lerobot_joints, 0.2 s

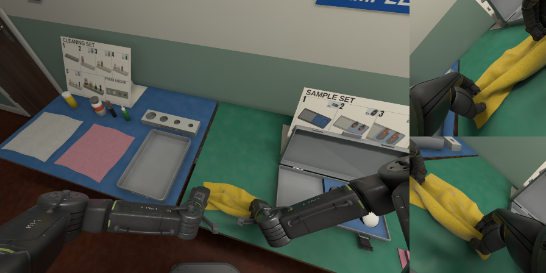R joints 61 43 -131 118 3 -70 135, 317 -167 25, -10 14 -99, 95 -27 -14, 15, tips 13 31 103, 18 57 105, 3 59 105, -11 59 102, -23 60 92. L joints 38 26 -101 101 -14 -66 91, 372 0 20, 13 -4 -99, -95 28 -14, 11, tips 13 -30 103, 18 -54 105, 3 -52 105, -11 -53 103, -24 -55 93. Torso joints 865. Base. Head 0 52. Camera 128 -1 728, 61 0 -79, 0 -100 0
{"right_j1.pos": 61.4, "right_j2.pos": 42.9, "right_j3.pos": -130.6, "right_j4.pos": 118.5, "right_j5.pos": 3.1, "right_j6.pos": -69.7, "right_j7.pos": 134.7, "right_grip.pos": 18, "right_thumb_x.pos": 13.1, "right_thumb_y.pos": 30.7, "right_thumb_z.pos": 103.3, "right_index_x.pos": 17.7, "right_index_y.pos": 57.1, "right_index_z.pos": 105.0, "right_middle_x.pos": 3.2, "right_middle_y.pos": 59.2, "right_middle_z.pos": 104.6, "right_ring_x.pos": -10.7, "right_ring_y.pos": 58.6, "right_ring_z.pos": 102.4, "right_little_x.pos": -23.2, "right_little_y.pos": 59.9, "right_little_z.pos": 92.1, "left_j1.pos": 37.8, "left_j2.pos": 25.6, "left_j3.pos": -101.0, "left_j4.pos": 101.5, "left_j5.pos": -13.6, "left_j6.pos": -66.2, "left_j7.pos": 91.2, "left_grip.pos": 14, "left_thumb_x.pos": 13.4, "left_thumb_y.pos": -29.7, "left_thumb_z.pos": 103.5, "left_index_x.pos": 17.8, "left_index_y.pos": -54.2, "left_index_z.pos": 105.1, "left_middle_x.pos": 3.4, "left_middle_y.pos": -52.2, "left_middle_z.pos": 105.4, "left_ring_x.pos": -11.0, "left_ring_y.pos": -52.9, "left_ring_z.pos": 103.3, "left_little_x.pos": -24.4, "left_little_y.pos": -54.6, "left_little_z.pos": 93.2, "t1.pos": 864.6, "forward.pos": 0.0, "left.pos": 0.0, "turn_left.pos": 0.0, "pan.pos": 0.0, "tilt.pos": 52.1}

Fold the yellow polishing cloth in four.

{"right_j1.pos": 60.0, "right_j2.pos": 43.6, "right_j3.pos": -129.0, "right_j4.pos": 118.6, "right_j5.pos": 2.7, "right_j6.pos": -69.9, "right_j7.pos": 133.6, "right_grip.pos": 46, "right_thumb_x.pos": 12.4, "right_thumb_y.pos": 14.3, "right_thumb_z.pos": 104.3, "right_index_x.pos": 17.7, "right_index_y.pos": 64.4, "right_index_z.pos": 105.3, "right_middle_x.pos": 3.3, "right_middle_y.pos": 64.3, "right_middle_z.pos": 104.9, "right_ring_x.pos": -10.7, "right_ring_y.pos": 63.9, "right_ring_z.pos": 102.3, "right_little_x.pos": -23.2, "right_little_y.pos": 65.5, "right_little_z.pos": 92.1, "left_j1.pos": 37.7, "left_j2.pos": 25.7, "left_j3.pos": -101.1, "left_j4.pos": 101.5, "left_j5.pos": -13.8, "left_j6.pos": -66.3, "left_j7.pos": 91.3, "left_grip.pos": 46, "left_thumb_x.pos": 12.8, "left_thumb_y.pos": -14.5, "left_thumb_z.pos": 104.5, "left_index_x.pos": 17.9, "left_index_y.pos": -63.7, "left_index_z.pos": 104.7, "left_middle_x.pos": 3.4, "left_middle_y.pos": -63.9, "left_middle_z.pos": 105.3, "left_ring_x.pos": -10.0, "left_ring_y.pos": -63.2, "left_ring_z.pos": 102.1, "left_little_x.pos": -23.4, "left_little_y.pos": -63.8, "left_little_z.pos": 92.1, "t1.pos": 864.5, "forward.pos": 0.0, "left.pos": 0.1, "turn_left.pos": 0.0, "pan.pos": -0.1, "tilt.pos": 52.1}
